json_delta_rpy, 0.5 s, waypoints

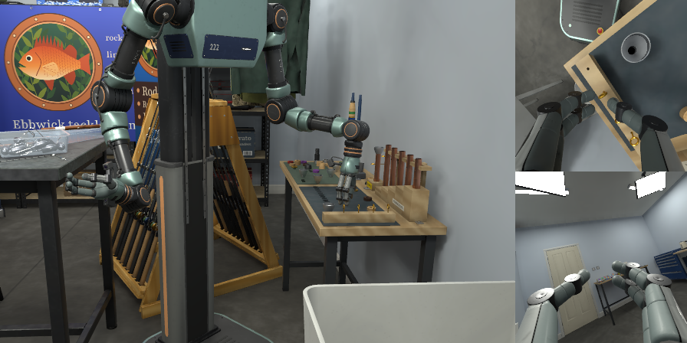R 79 -489 226, 29 -84 45, -86 -44 -27, 31, tips 0 -25 145, 12 23 147, -12 23 147. L 391 273 75, 0 -16 -99, -15 98 -15, 16, tips 0 17 145, 12 -16 146, -12 -16 146. Base. Camera 1120 -992 496, -65 73 -22, 74 67 1

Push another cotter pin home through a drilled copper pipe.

{"right": {"position": {"x": 0.2, "y": 0.0, "z": 0.0}, "rotation": {"roll": 0.0, "pitch": -0.1, "yaw": 0.0}, "grip": 0.25, "index": {"index_x": 0.0, "index_y": 0.4, "index_z": 0.0}, "middle": {"middle_x": 0.0, "middle_y": -0.1, "middle_z": 0.1}}, "left": {"position": {"x": 0.6, "y": 1.0, "z": -15.7}, "rotation": {"roll": 0.0, "pitch": -0.1, "yaw": 0.0}, "thumb": {"thumb_x": 0.0, "thumb_y": 0.5, "thumb_z": -0.2}, "index": {"index_x": 0.0, "index_y": -0.3, "index_z": 0.1}, "middle": {"middle_x": 0.0, "middle_y": -0.1, "middle_z": -0.1}}}
